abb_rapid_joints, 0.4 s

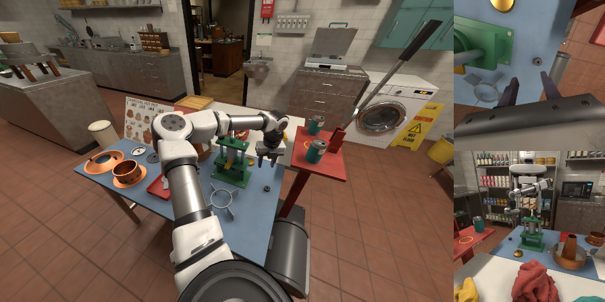R joints -37 108 100 98 73 78 -67, 752 -108 177, 0 0 -100, 15 -99 0, 46. Torso joints 595. Base. Head 7 41. Camera 254 10 675, 75 9 -66, 12 -99 0
MoveAbsJ [-36.6,108.3,99.5,98.4,73.2,78.4,-67.2], vmax, fine, tool0;
g_MoveTo 45.7;
Set_torso [595.2];
Set_base [0.0,0.0,0.0];
Set_head [7.0,41.0];

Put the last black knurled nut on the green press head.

MoveAbsJ [-30.9,104.8,109.6,99.4,77.8,68.6,-111.0], vmax, fine, tool0;
